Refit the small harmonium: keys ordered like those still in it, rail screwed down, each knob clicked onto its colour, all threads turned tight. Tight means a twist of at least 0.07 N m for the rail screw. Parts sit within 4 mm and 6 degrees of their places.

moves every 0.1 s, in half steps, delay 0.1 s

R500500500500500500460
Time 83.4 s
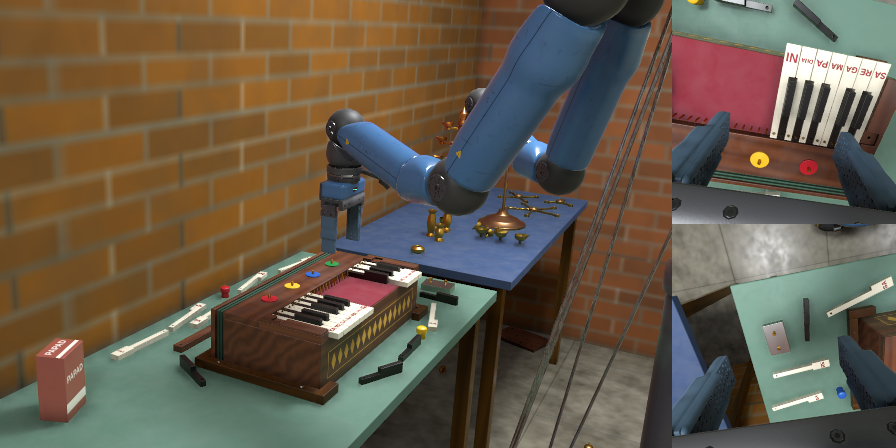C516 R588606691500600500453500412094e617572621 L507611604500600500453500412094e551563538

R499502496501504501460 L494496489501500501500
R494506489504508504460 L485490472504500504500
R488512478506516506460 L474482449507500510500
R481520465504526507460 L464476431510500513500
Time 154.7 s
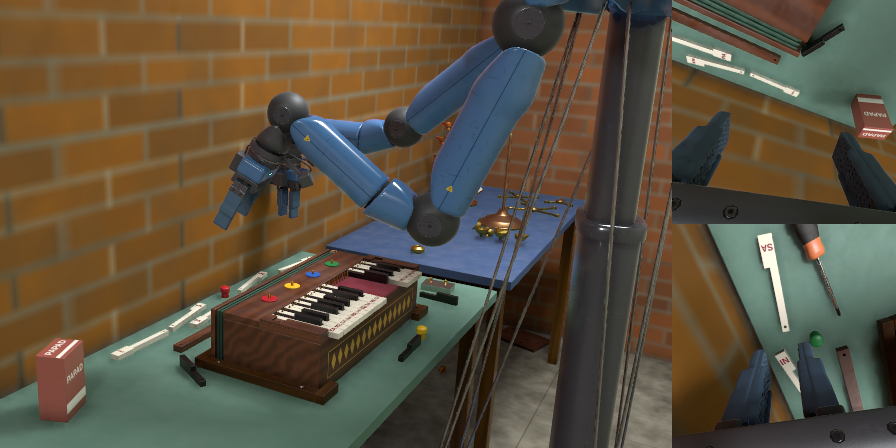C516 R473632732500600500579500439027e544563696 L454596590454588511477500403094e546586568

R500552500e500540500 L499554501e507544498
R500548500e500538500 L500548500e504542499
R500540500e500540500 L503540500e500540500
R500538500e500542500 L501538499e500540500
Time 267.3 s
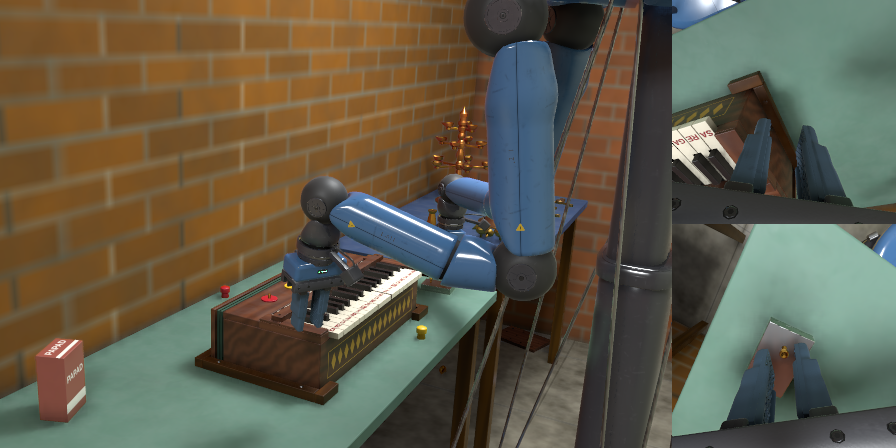C516 R578661706500600500521500402021e604586632 L492628543490598516414500448026e573588512

R499512499
R500504500
hold
hold
R500500500500500500479
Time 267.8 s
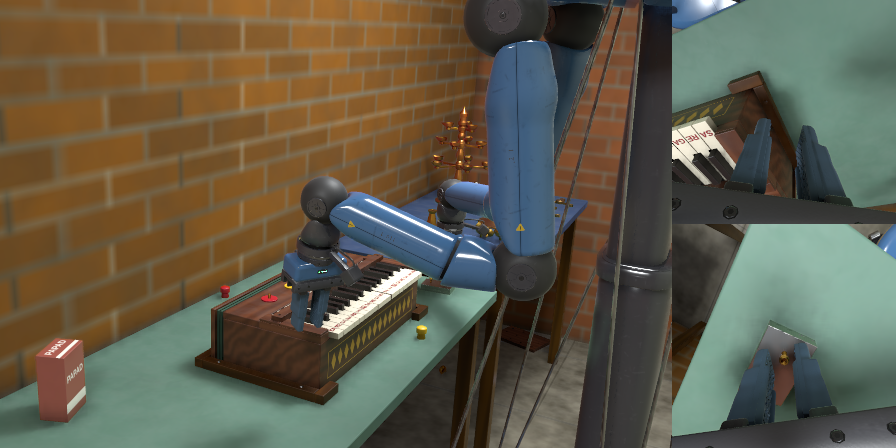C516 R578664706500600500521500402021e603586633 L492628543490598516414500448026e573588512

hold
hold
hold
hold
hold
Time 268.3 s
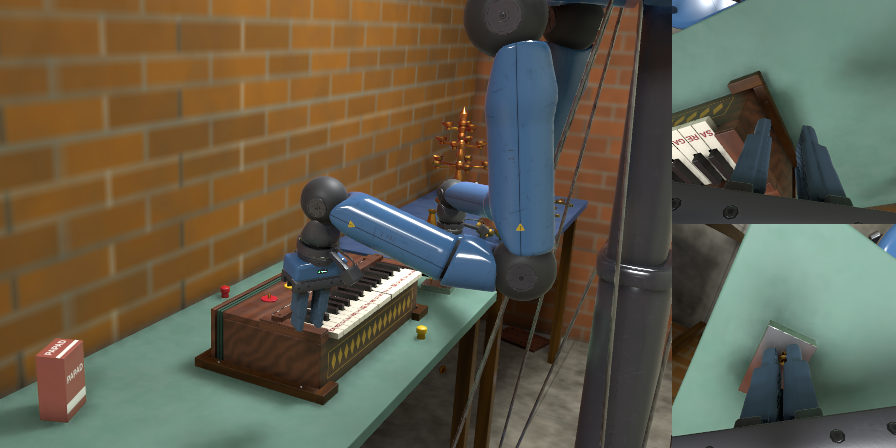C516 R578664706500600500521500402008e603586633 L492628543490598516414500448026e573588512

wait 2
R500490500
R500478500
R501470499
R500462497
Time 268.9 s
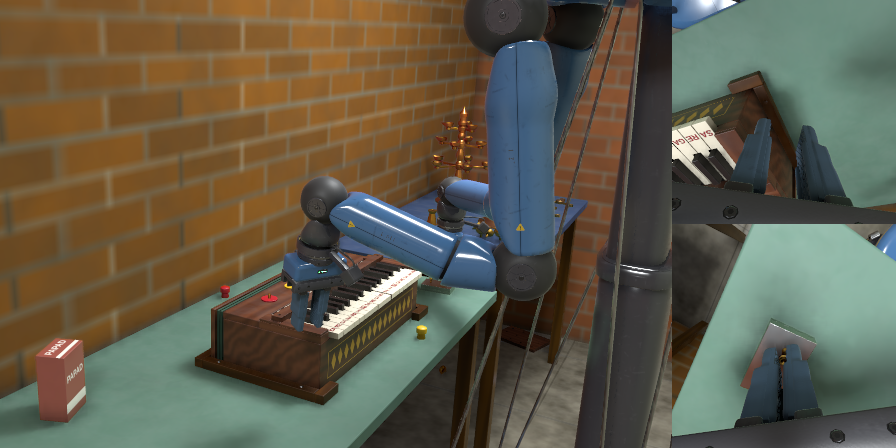C516 R578662706500600500521500402008e603586632 L492628543490598516414500448026e573588512

R493456490500496500500
R486456480500492500500
R471456461500484500500
R458452443500476500500
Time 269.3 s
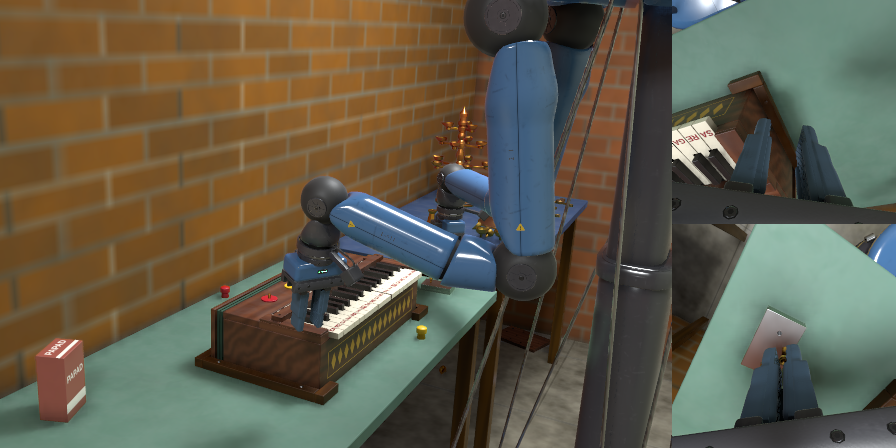C516 R577653704500600500524500403008e604587629 L492628543490598516414500448026e573588512

R449450431500472500500
R445450427497470500500
R444452426497470500500
R445452427499470501500
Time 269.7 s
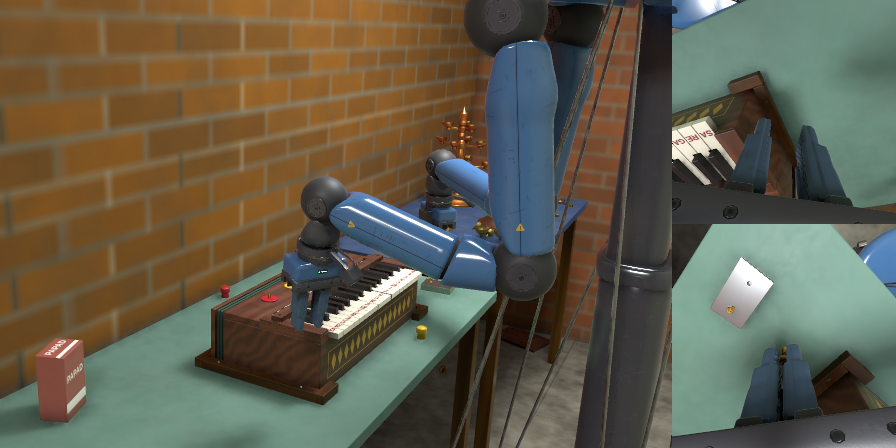C516 R566642690500600501543500410008e605589620 L492628543490598516414500448026e573588512

R445452427499468501500
R444456423500468500500
R441462423500468500500
R439470422497466500500
